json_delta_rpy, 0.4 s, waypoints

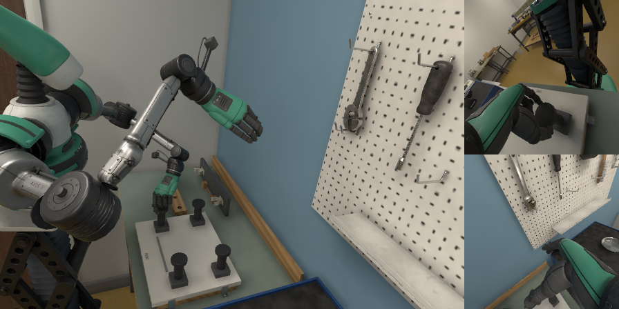R 536 -109 575, 34 66 -67, 82 -56 -13, 96, tips 15 -12 123, 21 106 124, 4 106 125, -13 107 122, -28 104 102. L 328 158 104, 1 -1 -100, 48 87 -1, 31, tips 15 -15 124, 15 -77 125, 6 -45 63, -11 -42 56, -22 -42 51. Base. Camera 384 -870 852, 17 88 -44, 98 -13 11

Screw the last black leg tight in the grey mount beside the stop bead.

{"right": {"position": {"x": -0.7, "y": -0.3, "z": 0.2}}, "left": {"position": {"x": -3.7, "y": 0.1, "z": -1.4}, "rotation": {"roll": -0.1, "pitch": 0.2, "yaw": -22.3}, "grip": 0.16, "thumb": {"thumb_x": 1.0, "thumb_y": -21.6, "thumb_z": -3.6}, "index": {"index_x": 2.2, "index_y": 20.9, "index_z": -4.1}, "middle": {"middle_x": 0.0, "middle_y": 0.0, "middle_z": -0.1}, "ring": {"ring_x": 0.0, "ring_y": 0.1, "ring_z": -0.2}, "little": {"little_x": 0.4, "little_y": 0.0, "little_z": -0.2}}, "base": {"forward": -0.1, "left": 0.1, "turn_left": 0.0}}
